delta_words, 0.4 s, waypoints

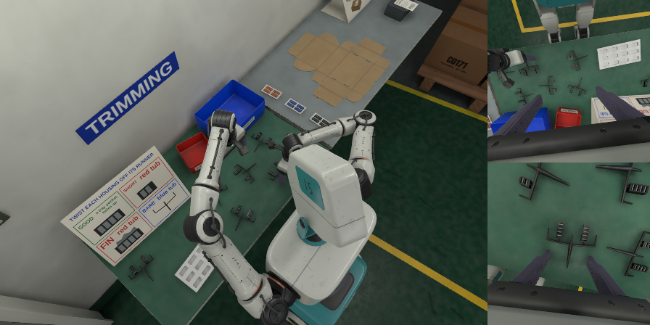R 141 1325 645, 0 100 -1, 55 1 84, 88. L -91 1026 545, 0 100 0, -63 0 -77, 128. Base. Camera 2141, -4 88 47, 100 4 0

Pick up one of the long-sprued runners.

R down 2 tipaway 0 close 56 L right 0 close 40 B500500500
